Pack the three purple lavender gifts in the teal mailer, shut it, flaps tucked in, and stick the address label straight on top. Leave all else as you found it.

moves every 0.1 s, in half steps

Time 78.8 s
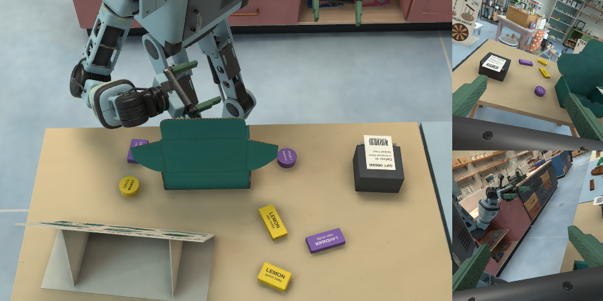C555 R488786508582515555551521417110e403814532 L578790566494521402401488503110e549821676

hold
B500500498
B500501491
B500503482
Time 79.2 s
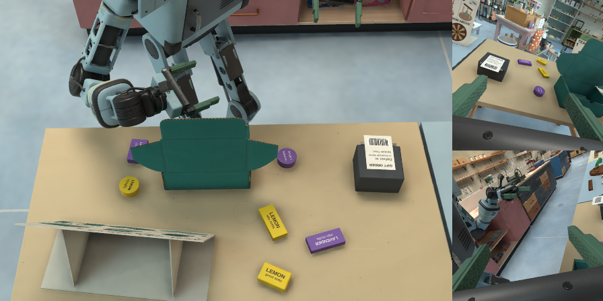C555 R486786508583515553550521416110e402814533 L577790564492521403401488505110e550821675

B500504473
B500505464
B500506456
B500507448
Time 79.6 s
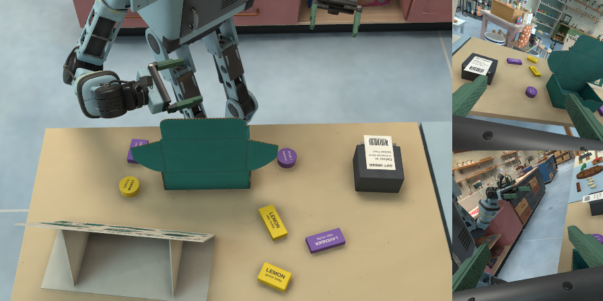C555 R476786510589515543540521411110e396814544 L573790555481521404402488517110e558821669

B500508442
B500509436
B500510432
B501511427
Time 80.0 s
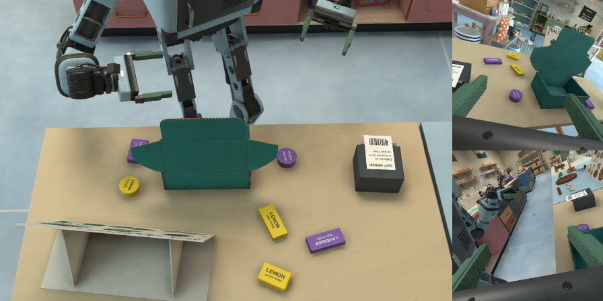C555 R459786516596515524521521405110e388814564 L564790540462521410408488536110e572821656

B501511424
B500511421
B500511420
B501511420
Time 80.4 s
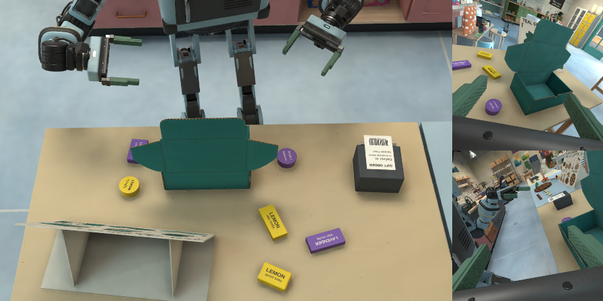C555 R441786527599515500497521402110e384814591 L548790525441521422419488557110e584821636

B501511421
B500511423
B500511425
B500510430
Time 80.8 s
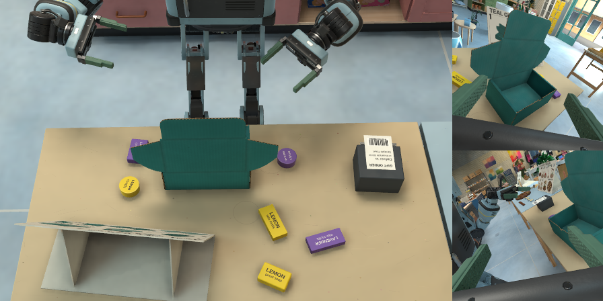C555 R427786542596515477474521406110e386814617 L531790515425521438435488575110e591821613

B500509434
B500508440
B501508446
B501507454
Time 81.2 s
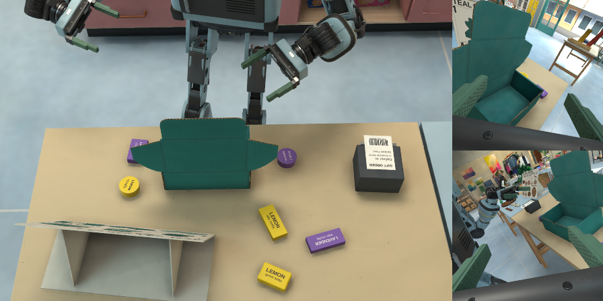C555 R418786555590515460458521412110e393814637 L516790510415521452449488585110e593821595

B500505461
B500504468
B500503477
B500502486
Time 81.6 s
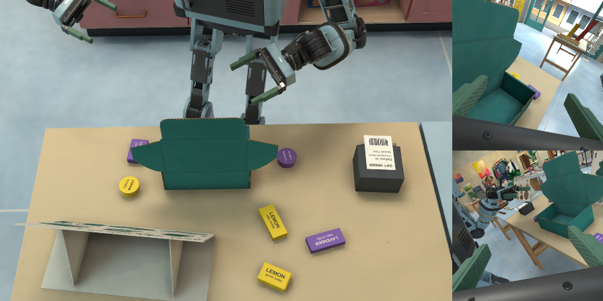C555 R415786561587515452450521416110e397814648 L508790508411521460457488589110e593821585

hold
hold
hold
hold
hold
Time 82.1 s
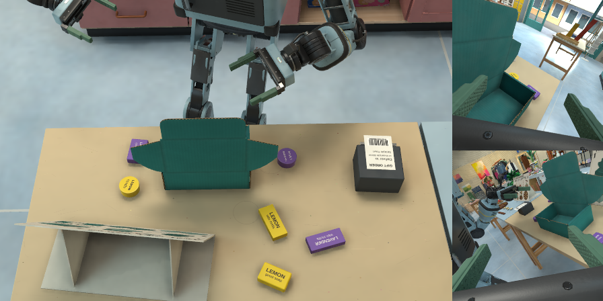C555 R415786562586515452450521416110e398814648 L508790508411521460457488590110e593821584

R506504483505506504472 L514500478502502492464
R510508463509514509500 L531502452503506484500
R514512445512522512500 L545504430505508476500
R517516433516528514500 L555504417506510472500
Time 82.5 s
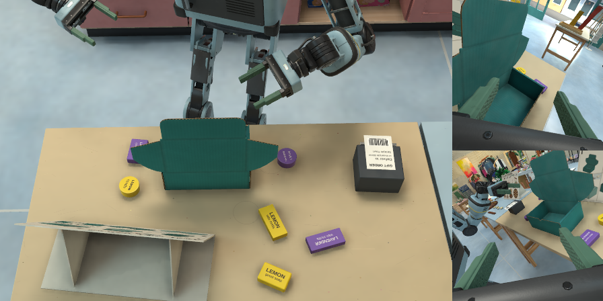C555 R417787554580523445441523423082e396813647 L514790499412532464459490591074e599816572

R518516431518530515500 L560504413507510470500
R516516431519530515500e479494464 L560506411504508471500
R516518431519530515500e480496453 L559508410504508473500
R516518431517530516500e481496445 L557510409505508476500
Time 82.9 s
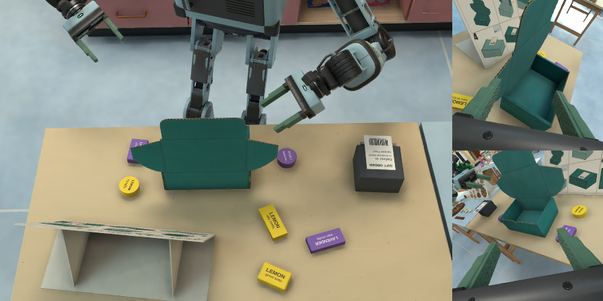C555 R421791539563540434423525441082e392812639 L527792480419551472464495593074e606804552

R516516431517530516500e483496435 L557514409504506477500
R515514432519530515500e491496423 L554516410503504479500
R515516432519530515500e500498414 L555518409505504480500
R515516434517530516500e510500410 L554518410504504482500
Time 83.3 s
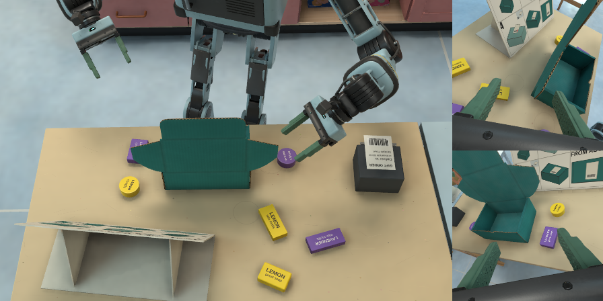C555 R425795524542556429409521463082e390812623 L539795460427565478468497595074e604793537

R515516434517530516500 L553520408502504481500
R515514434518530515500 L552520410502504481500
R514514440518526515500 L549518417501502483500
R513512447516524514500 L544516423500502485500
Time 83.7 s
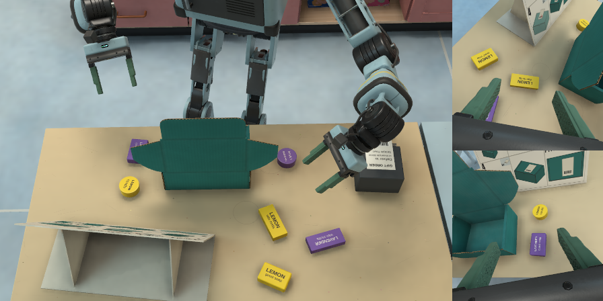C555 R428798511522568430402514484082e395810602 L550799442434573482471498596074e597781523

R512512449514524513500e522480422 L537514433502502486500
R515514443516526514500e511462419 L530512443501502487500
R513512447516524514500e502452424 L518510464500502491500
R509506460511520509500e498456442 L507504484
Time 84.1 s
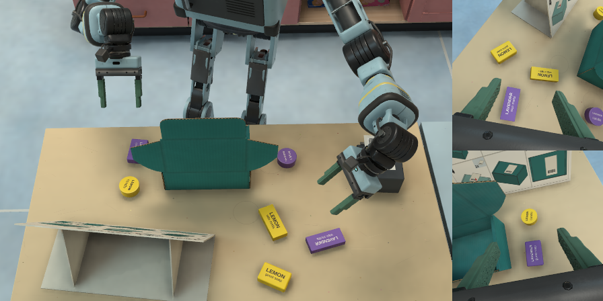C555 R431801497499578437400503506082e398803585 L558801428441579484474500596074e587768513

R505506478508512506500e499472464
R502500492e499488484
R501498498e499496497
hold
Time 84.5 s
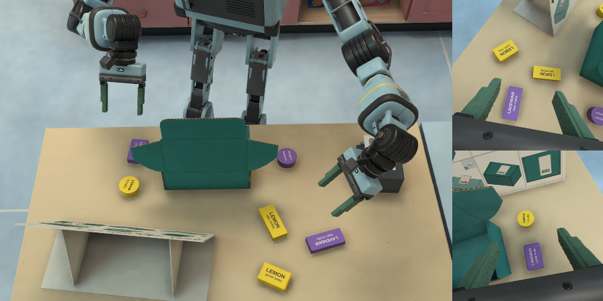C555 R432802495493580440401500511082e398799580 L558802428442580484473500596074e587768513

hold
R500510500 L500510500503500499500
R500524500503500499500e488512497 L500524500e508520497
R499540502e480528491 L500540500503500499500e523546497
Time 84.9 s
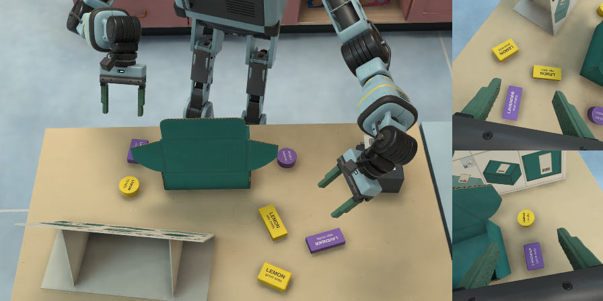C555 R432804495493580441401500511082e397800580 L558804427442580484473500596074e587769513

R501550503503500499500e480546486 L502556501e532564497
R503546499e482548485 L501546498e531560499
R501550498e484548491 L502548501e527556499
R500544500e487546490 L500542500e521550498
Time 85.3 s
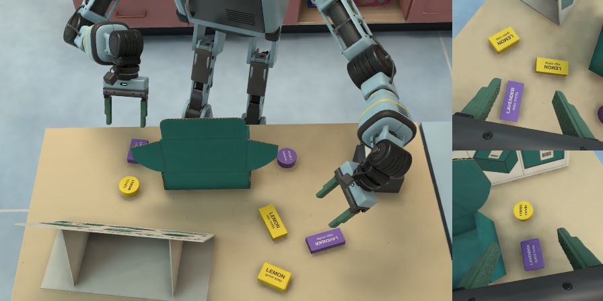C555 R433816495494581442401500511082e393811578 L558817428443581486473498596074e593783512

R500534500e491542487 L499532497e519546498
R500534500e492542488 L498532499e516546499
R498534499e492542488 L500532500e514544498
R500534500e492542490 L500534500e513542500
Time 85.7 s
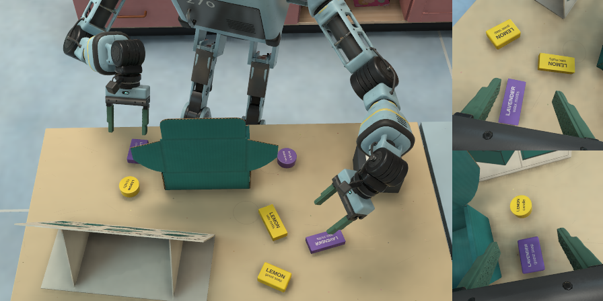C555 R432823495494581442401500511082e391820575 L558824428443580485473499596074e597793512

R500538500498500499500e493542492 L501536498e513542500
R501534498497500501500e493540492 L499534497497500501500e512540499
R501536498e493536492 L500536500e513540501
R501532498e491532491 L500530500e511536501
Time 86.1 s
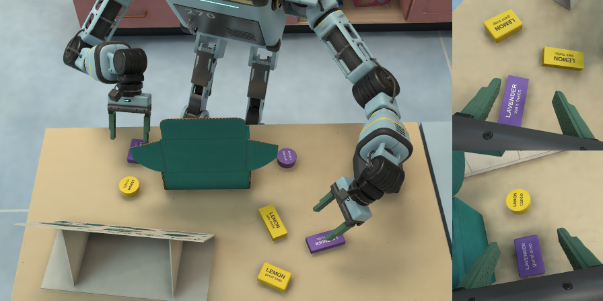C555 R432833495493580441401500511082e389829573 L558833428442580484473500596074e600802512

R500524500e492530488 L501522498e510532498
R498512499498500499500e493518490 Le507518499
R498500499e495502496 L500500500499500502500
hold
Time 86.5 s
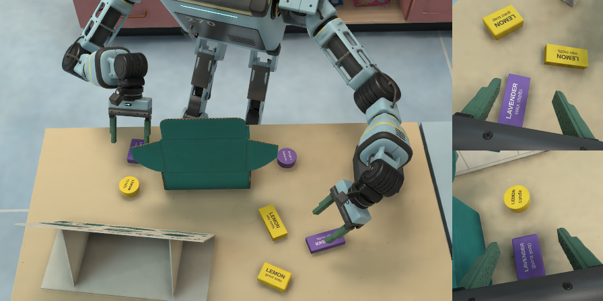C555 R432835494493580440401500511082e388833571 L558835428442580484473500596074e601806511

L500504500
hold
hold
R509524500e494498504 L494524489
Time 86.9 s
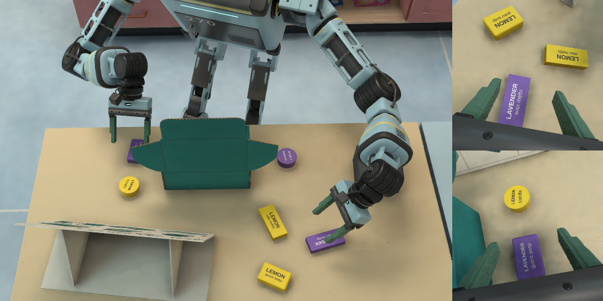C555 R432835495493580440401500511082e388833571 L558835427442580484473500596074e601806512

R515546500e490496508 L489544480501498498500
R514552498e487494509 L488550479
R511548496499500502500e488492508 L490548484
R504544495e494500508 L491544491
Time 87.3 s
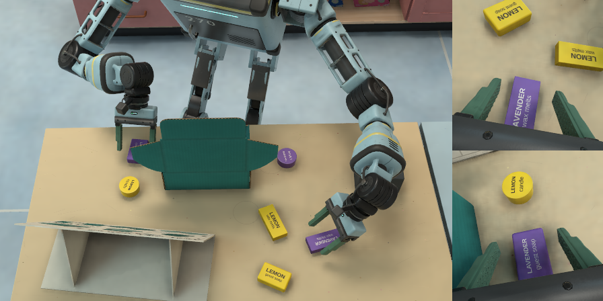C555 R435846494492580440401499512082e385832573 L556845423442580484473499596074e595808509

R500536496500500500460 L494536495498500499460
R499522497501500498460 L496524498498500499460
R499510497501500498460 L498510499500500500462
R500504500
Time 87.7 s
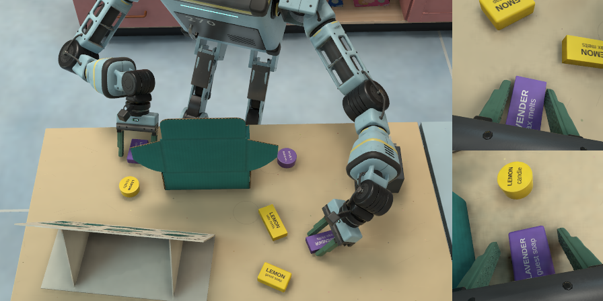C555 R435851493493580440401500512082e385833575 L555851423442580484473500596042e594810509

L500500500
R500500500500500500464
R500500500
hold
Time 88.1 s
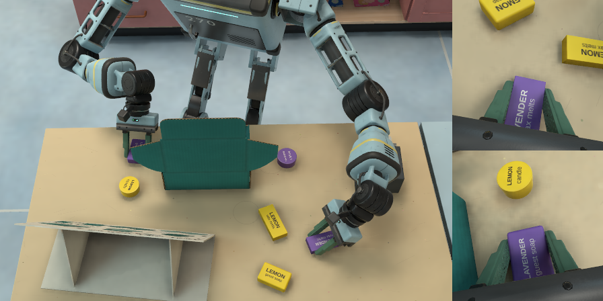C555 R435851493493580440401500512049e385833575 L555851423442580484473500596041e594810509

hold
R500480504 L504476502
R500456509 L509448504
R497432512500502500500e479454473 L510424516500498500500
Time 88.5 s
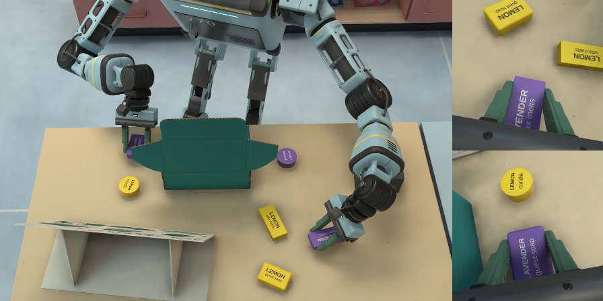C555 R435845495493580440401500512049e384832574 L556843423443580483472500596041e595808509

R489420510500504500500e466428469 L509416533503494499500
R463422503500506500500e460428482 L501426555503490497500
R441432495502510501500e464446497 L489446576505488498500
R428446489500514500500e471462506 L481464590507486499500
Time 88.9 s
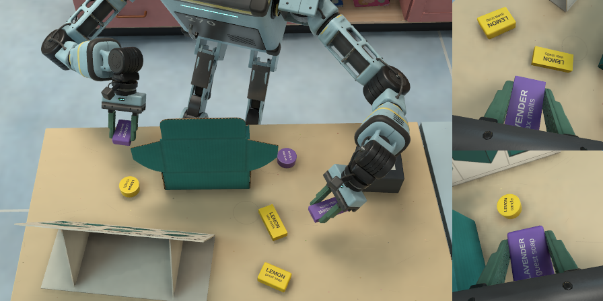C555 R426829494489580441402500518049e377818570 L555829437446582480464499593041e608805517

R422454484500516500500 L477470595507486499500
R416458482500514500500 L468474595510482498500
R420462483500514500500 L460476592509480500500
R438472487499512502500 L454480587511478501500
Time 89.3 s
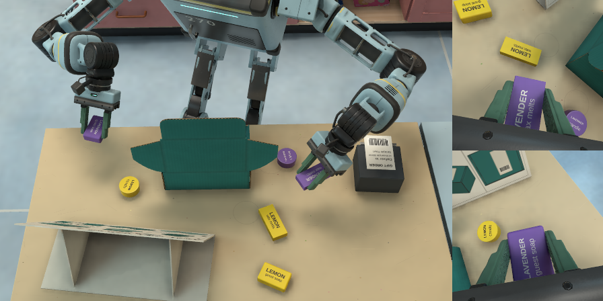C555 R410821491483580442404500527049e371811572 L549824455449583478453495588041e620801527

R458480492499508502500 L448480584510474502500
R478490495 L440482578510472502500
R492496498500502500500 L433484575512470503500
L426486565509468504500
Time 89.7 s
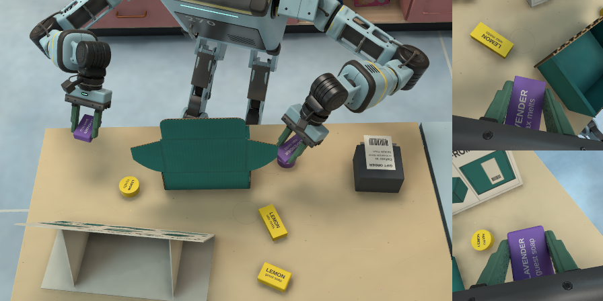C555 R404818490481580443405499531049e370810573 L534820475454585473433487573041e622799529

L421488558505466502500
L415496542501466498500
L407502526497468497500
L404506509491470496500
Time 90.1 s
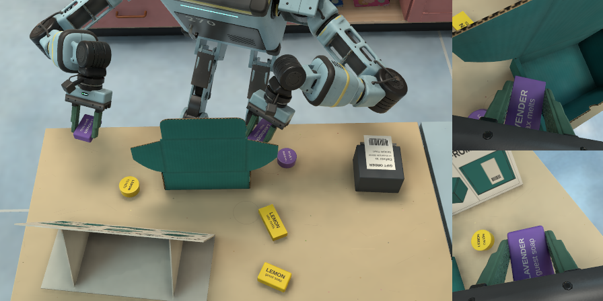C555 R404818490480580443405499531049e370810573 L515819483463584461417488554041e606807516

L404508498488470492500
L401508495486470492500e371504435
L407510491486472492500e387472444
L426508493487478494500e411464459
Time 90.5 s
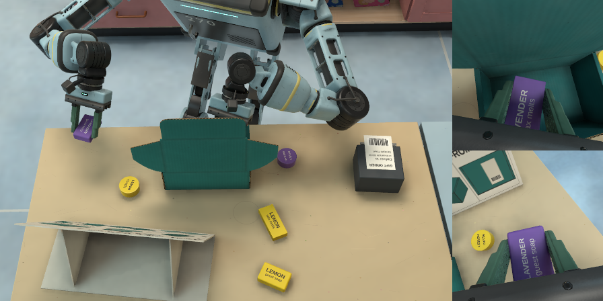C555 R404819490481580443405499531049e370810573 L494821481478581446407498536041e579808501

L450506495491486496500e441470475
L475502497496492498500e468482488
hold
L500500500
hold
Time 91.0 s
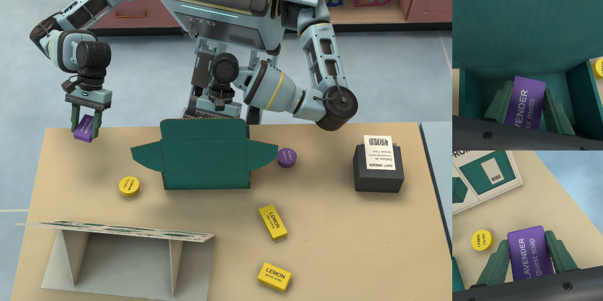C555 R404819490481580443405499531049e370810573 L489821481482580443405500531041e571804498

B500499501
B497495510
B491488525
B486480541
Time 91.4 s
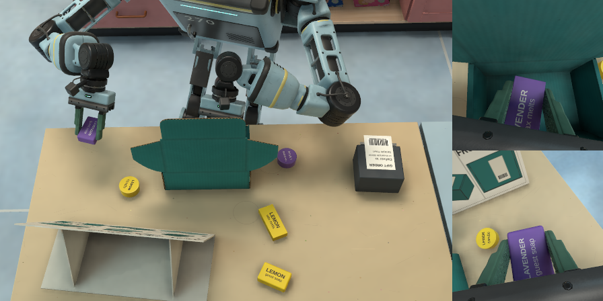C555 R409819488484580442404499526049e369810571 L494822483485580442403500526041e573804503

B482474553
B479470560
B479469561
B481472557
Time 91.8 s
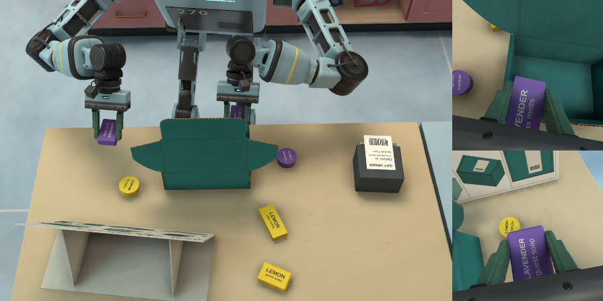C555 R422818486494580440400499509049e369810560 L507821497495580440400500508041e582804529

B484477548
B489484534
B495492517
hold
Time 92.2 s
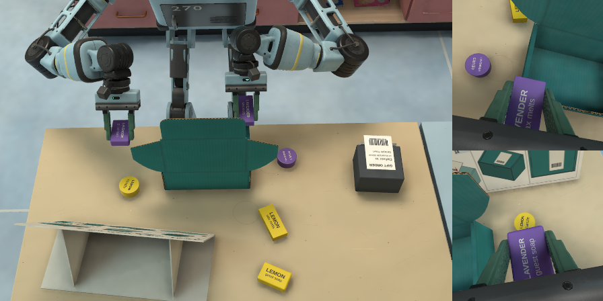C555 R429818485500580440400499500049e370810553 L513821503501580440400500499041e585804545

hold
hold
hold
hold
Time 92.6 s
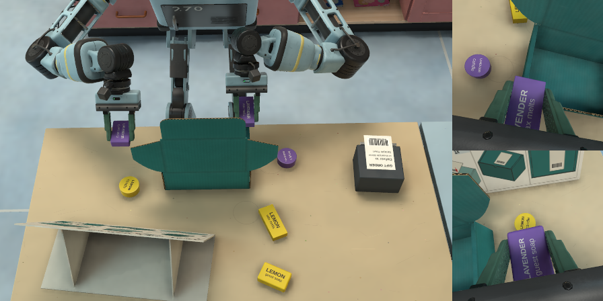C555 R429818485499580440400499500049e370810553 L513821503501580440400500499041e585804545

hold
L486500483e489488491
L471498463e476474480
L456498442e461474474
